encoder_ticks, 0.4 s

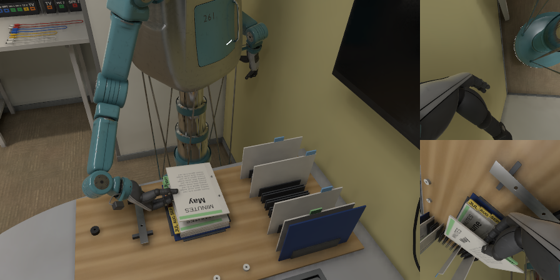R joints -10 18 40 59 79 -89 64, 270 -380 841, 59 80 9, 0 11 -99, 0, tips 14 38 124, 20 52 125, 4 54 125. L joints -46 22 -4 133 1 -103 24, 15 319 887, -80 14 -59, -60 -29 74, 96, tips 15 12 123, 21 -106 124, 4 -106 125. Torso joints 456. Base. Camera 728 -795 1592, -47 59 -66, 77 63 2
1940,2249,2506,2723,2941,1038,2776,0,14,38,124,20,52,125,4,54,125,1525,2299,2008,3567,2056,872,2318,96,15,12,123,21,-106,124,4,-106,125,456,0,0,2048

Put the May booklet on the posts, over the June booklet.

1930,2246,2497,2758,2921,1048,2801,1,16,55,117,20,42,121,4,50,123,1525,2299,2008,3566,2056,872,2318,96,15,12,123,21,-106,124,4,-106,125,456,0,0,2048
